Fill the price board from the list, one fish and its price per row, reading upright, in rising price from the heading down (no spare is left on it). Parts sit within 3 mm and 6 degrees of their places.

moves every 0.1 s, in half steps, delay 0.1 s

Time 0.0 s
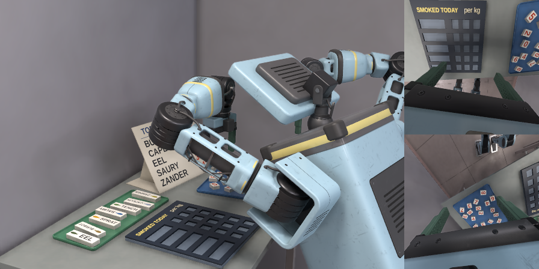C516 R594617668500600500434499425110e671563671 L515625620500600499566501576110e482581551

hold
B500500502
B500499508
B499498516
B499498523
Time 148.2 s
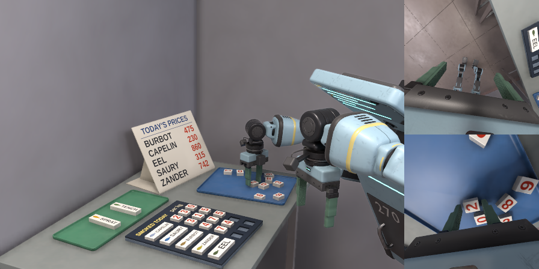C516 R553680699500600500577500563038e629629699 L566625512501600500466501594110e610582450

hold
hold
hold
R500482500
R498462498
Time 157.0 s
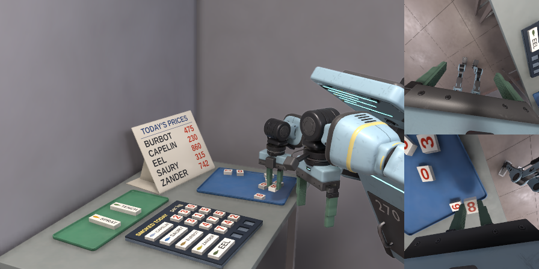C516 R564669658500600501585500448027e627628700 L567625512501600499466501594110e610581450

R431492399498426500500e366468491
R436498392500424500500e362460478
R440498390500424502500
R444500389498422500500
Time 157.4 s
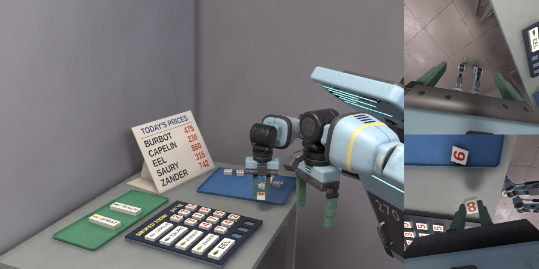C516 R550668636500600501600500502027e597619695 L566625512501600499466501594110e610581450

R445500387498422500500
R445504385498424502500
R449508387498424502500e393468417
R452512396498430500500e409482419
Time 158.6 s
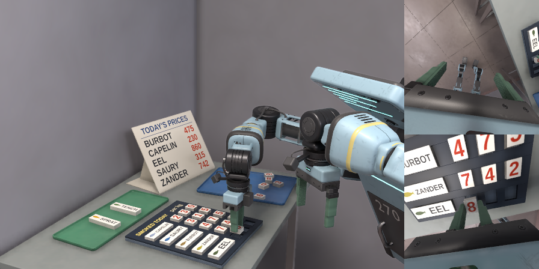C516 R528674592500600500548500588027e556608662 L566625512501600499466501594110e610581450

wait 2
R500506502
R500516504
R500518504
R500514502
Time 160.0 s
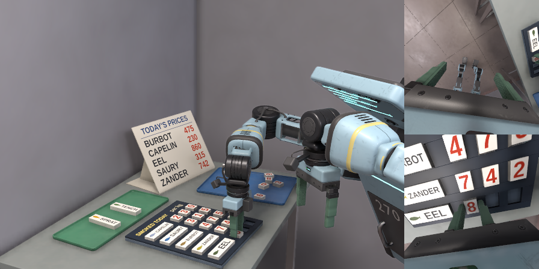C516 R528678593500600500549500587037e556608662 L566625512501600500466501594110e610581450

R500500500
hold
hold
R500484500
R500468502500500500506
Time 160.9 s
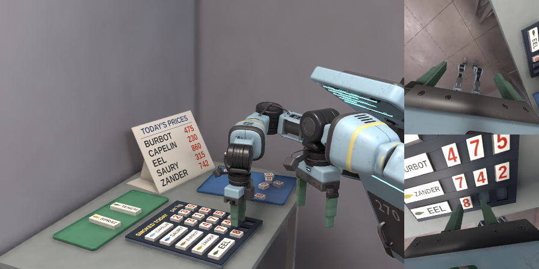C516 R531670599500600499550501586040e562605669 L566625512501600500466501594110e610581450

R532488592502504498500
R534494603502506498500
R536498605500506500500
R538500605500506500500
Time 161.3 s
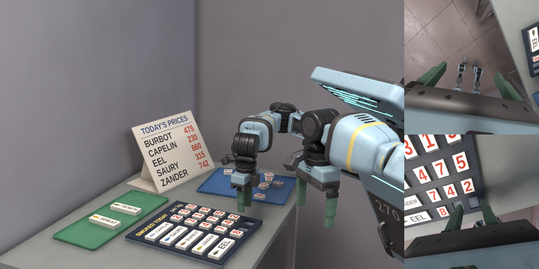C516 R538668621500600499553501585040e579611686 L566625512501600500466501594110e610581450

R538500607502506500500
R538502607502506498500
R536504605500506498500e600548538
R536508603500506500500e601542528
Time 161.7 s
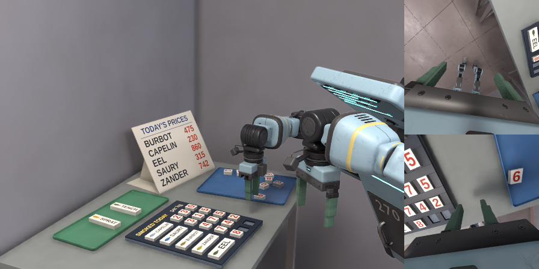C516 R547668644500600499557500582040e601622696 L566625512501600500466501594110e610581450

R533514598502506500500e594540519
R530518586e577534509
R522518569502504500500
R516520552
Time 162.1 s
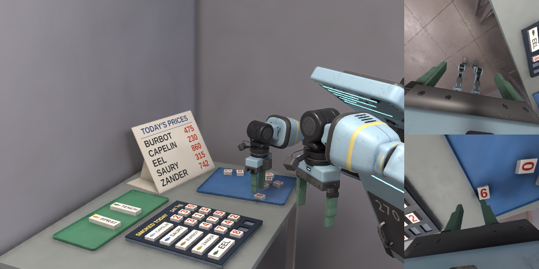C516 R553672663500600500560500580040e619629699 L567625512501600500466501594110e610581450

R510516531
R506510517
R501504508
hold
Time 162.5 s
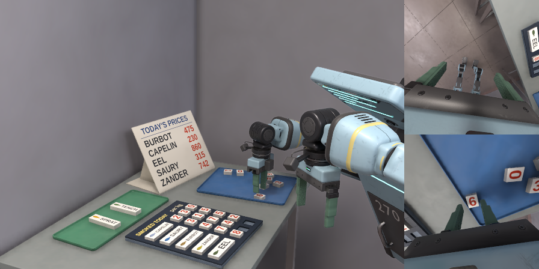C516 R555674667500600500560500580040e623631699 L567625512501600500466501594110e610581450

R500500500
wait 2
R502512500
R502524500
R502526502500498500500
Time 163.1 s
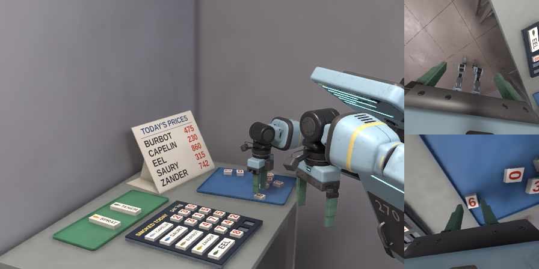C516 R555676668500600500561500580040e624631699 L566625512501600500466501594110e610581450

R502522502
R500516500
R500510500
hold
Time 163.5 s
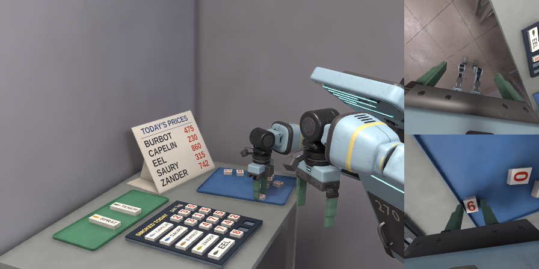C516 R556680668500600500560500580040e625631699 L566625512501600500466501594110e610581450

hold
R500500500500500500481
hold
hold
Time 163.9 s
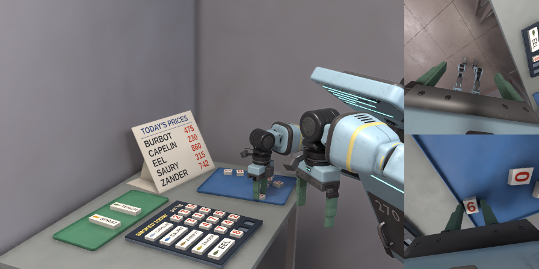C516 R556681668500600500560500580032e625631699 L566625512501600500466501594110e610581450

hold
hold
hold
R500480500
R498462498
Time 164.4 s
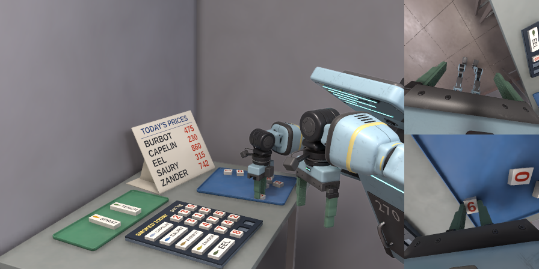C516 R555679668500600500560500580027e625631699 L566625512501600500466501594110e610581450

R496454483
R490454467500498500500
R480464443500496500500
R475478423500496500500
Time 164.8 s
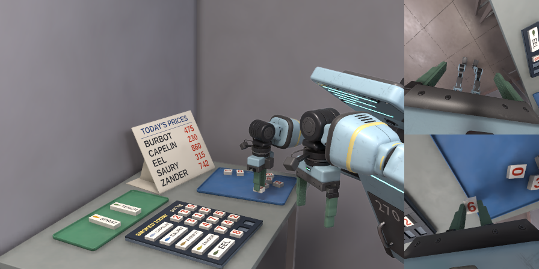C516 R553670661500600500559500581027e617629699 L567625512501600499466501594110e610581450

R469488406500494500500
R466494395498494500500
R466498391498494500500
R466500391498494500500
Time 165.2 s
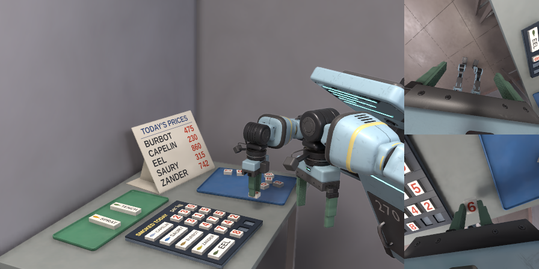C516 R546668639500600500555500583027e597620695 L566625512501600499466501594110e610581450

R464504391498494500500
R464508393498494500500
R467512402500494500500e409466437
R472518410500494500500e421478436
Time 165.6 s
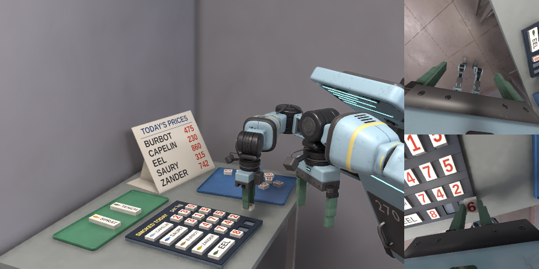C516 R538669616501600501551499586027e575609682 L566625512501600499466501594110e610581450

R476520429498496502500e442486447
R482516448498496502500e460492461
R490514469
R494510481
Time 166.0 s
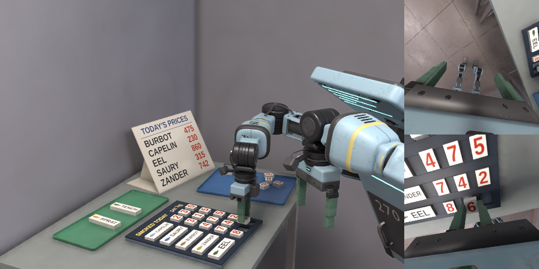C516 R534673604500600500548500587027e565607673 L566625512501600499466501594110e610581450

R497506494
hold
hold
hold
hold
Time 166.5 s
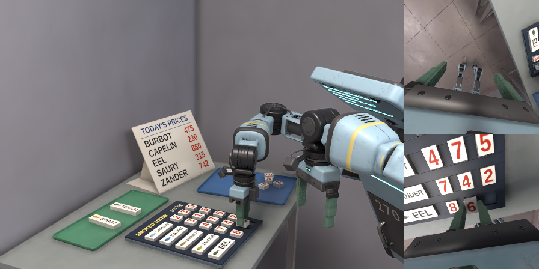C516 R534674603500600500549500587027e564607672 L566625512501600500466501594110e610581450

R500508500
R502516500
R502518500
R500514500
R500510500
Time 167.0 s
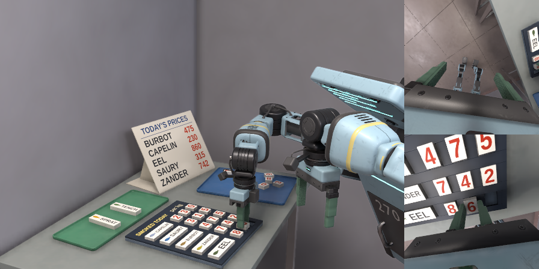C516 R534677603500600500549500587027e564608672 L566625512501600500466501594110e610581450

R500508500
R500508502
hold
hold
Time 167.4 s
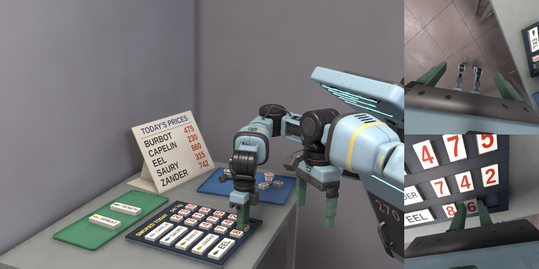C516 R534678603500600500549500587027e564609672 L566625512501600500466501594110e610581450

R498500500500500500510
R498500500500500500507
R500500500
hold
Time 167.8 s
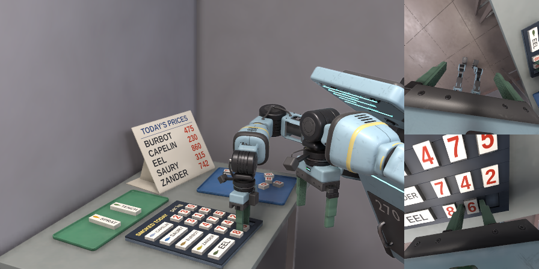C516 R534678603500600500549500587034e564609672 L566625512501600500466501594110e610581450

hold
hold
R500484500
R500468502500502500506
R504462515500510500500
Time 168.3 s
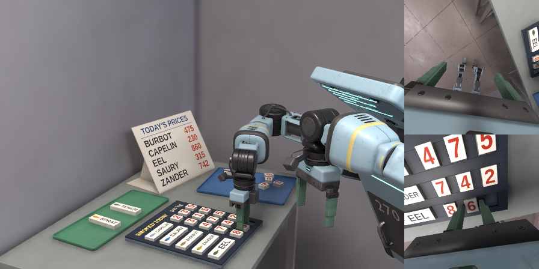C516 R534675603500600500549500587035e564607672 L566625512501600500466501594110e610581450

R510462533500520500500
R517470558500534500500
R525480581502546500500
R531490598502556500500
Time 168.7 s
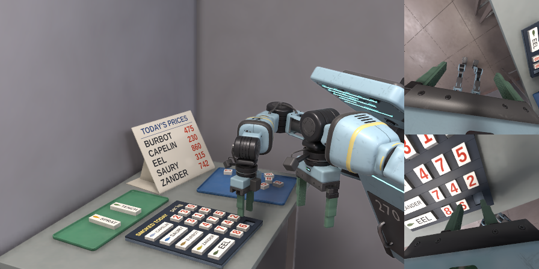C516 R538668615500600500569500573040e574609682 L566625512501600500466501594110e610581450

R532496608500562500500
R533498613500564498500
R533500613500564498500
R533500611502564500500e604548538
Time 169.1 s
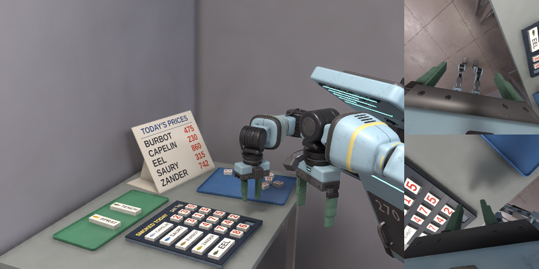C516 R545668639500600499595500533040e597620695 L567625512501600500466501594110e610581450

R533500611502564500500e602544526
R533500613502566500500e599542517
R533500613500566500500
R533504613500564498500e584528504
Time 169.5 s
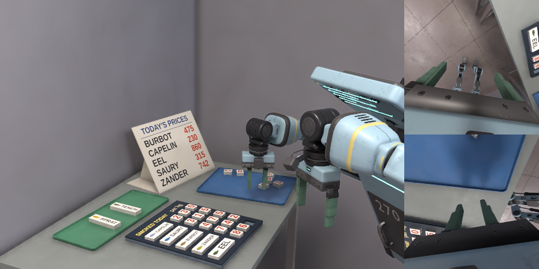C516 R553668663500600500599500483040e619630699 L567625512501600500466501594110e610581450

R532508608500564498500e572508500
R530514602502560498500e564500499
R528516592502552500500
R522518573502542500500
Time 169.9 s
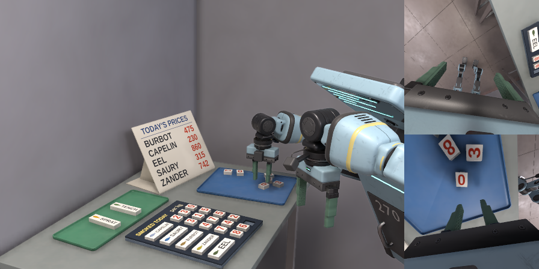C516 R560671686501600500581499442040e633632699 L567625512501600500466501594110e610581450

R514518554502532500500
R508516533500520500500
R504510519500510500500
R503506508
